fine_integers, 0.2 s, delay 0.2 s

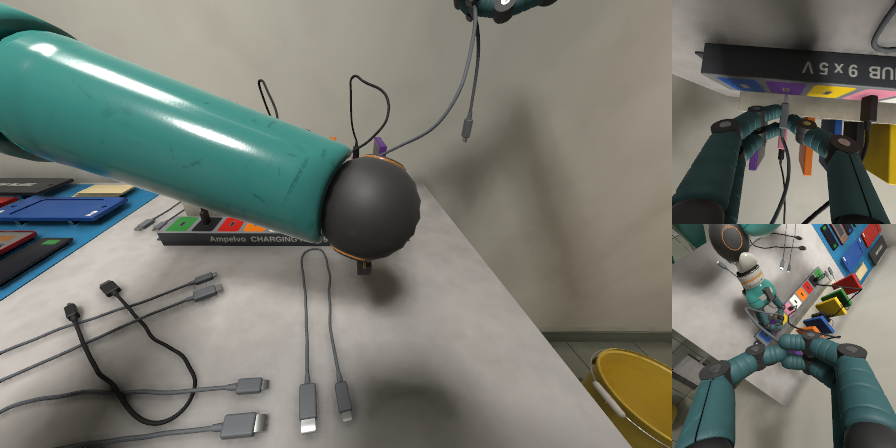R 514 -139 314, 0 57 -82, 64 63 44, 0, tips 0 -6 130, 12 3 131, -12 4 131. L 546 -38 68, 88 -7 -47, 5 100 -4, 2, tips 0 10 144, 12 -9 146, -12 -9 146. Base. Head 0 33. Camera 197 0 260, 84 0 -54, 0 -100 0
51390,-13938,31446,-9696,-26482,-8323,0,0,-578,13009,1151,308,13085,-1152,412,13129,54599,-3813,6838,270,20662,-758,178,0,981,14401,1152,-934,14580,-1151,-880,14624,0,0,0,-11,5759

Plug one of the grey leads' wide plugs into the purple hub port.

51392,-13943,31441,-9699,-26481,-8321,0,0,248,12501,1151,-294,12716,-1152,-286,12715,54484,-3895,6628,972,20730,-1426,0,0,-1423,12997,1151,1072,13571,-1152,1322,13425,19,3,0,-21,5754
